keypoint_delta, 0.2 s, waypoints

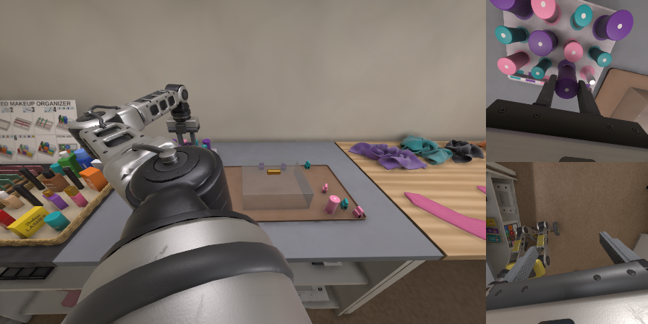R 361 50 -401, 0 100 0, 32 0 -95, 110. L -229 343 594, 0 100 0, 100 0 1, 37. Base. Head 71 36. Camera 1273, 0 58 81, 100 0 0

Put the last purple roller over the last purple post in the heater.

L500523500490501500510501500 B500500500
